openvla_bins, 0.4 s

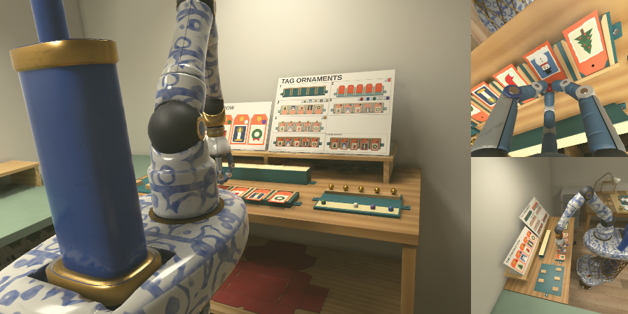R -48 75 1153, 10 97 23, -5 -23 97, 9, tips 0 -12 146, 11 6 146, -11 6 146. Base. Camera 1248, -9 -97 -24

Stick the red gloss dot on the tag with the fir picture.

87 126 151 128 128 128 0 128 128 128 128 128 128 128 128 128 128 128 128
